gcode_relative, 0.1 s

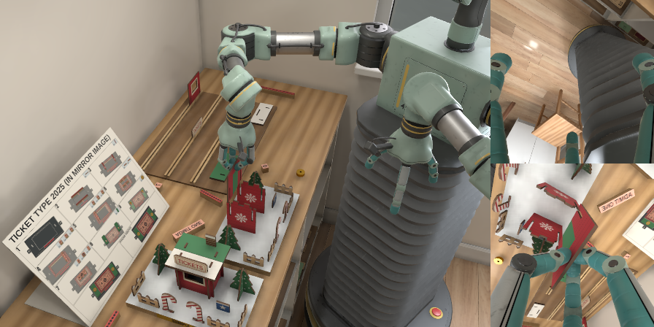R 491 -276 222, 4 -8 -100, 47 -88 9, 0, tips 0 -9 145, 5 4 145, -4 4 146. L 310 89 317, 0 0 -100, 0 -100 0, 142, tips 0 82 147, 71 -41 147, -71 -41 147. Base. Camera 1062 436 1053, -48 -56 -67, -76 65 0

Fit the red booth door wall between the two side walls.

T1 G91 G1 X0.2 Y-0.2 Z-5.6 A0.0 B0.0 C0.0 S46.6
